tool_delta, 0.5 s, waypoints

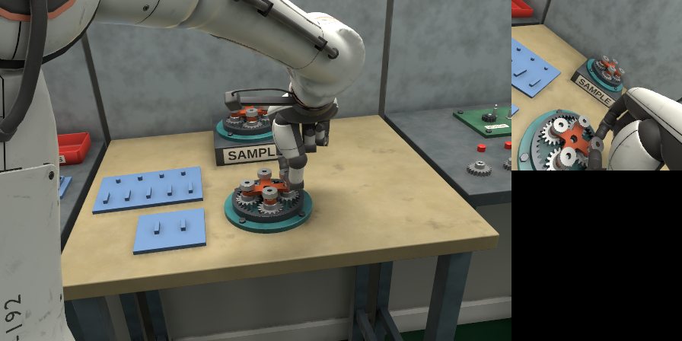R 37 384 685, 0 100 5, -11 -5 99, 8, tips 24 45 154, 25 85 156, 9 63 89, -14 60 80, -31 60 72. Base. Camera 1289, -3 47 88, 100 6 0

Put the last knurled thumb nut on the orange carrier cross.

R500500502500501500492t502514495i502486494m500500501r500500500l501500500 B500500500
